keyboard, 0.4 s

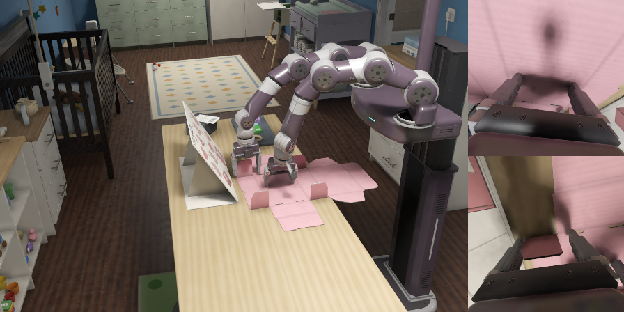R 16 931 1644, 1 100 0, 98 -1 22, 87. L 139 942 1566, -6 94 33, -98 0 -18, 94. Base. Camera 961, -2 47 89, 100 4 0

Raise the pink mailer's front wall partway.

R> d18 r32 w4
